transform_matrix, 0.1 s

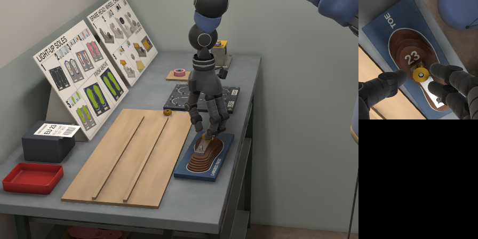R 578 -197 85, -1 3 -100, -50 87 3, 33, tips 0 -28 176, 15 27 178, -15 26 178. Camera 870 1295 789, -13 -90 -41, -99 16 -3
matrix: -0.866 -0.500 -0.012 0.578 -0.500 0.866 0.026 -0.197 -0.002 0.028 -1.000 0.085; gripper: 0.033; thumb: 0.000 -0.028 0.176; index: 0.015 0.027 0.178; middle: -0.015 0.026 0.178

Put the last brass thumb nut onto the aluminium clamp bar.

matrix: -0.819 -0.573 0.007 0.582 -0.573 0.819 0.016 -0.216 -0.015 0.009 -1.000 0.105; thumb: 0.000 -0.029 0.176; middle: -0.015 0.027 0.178
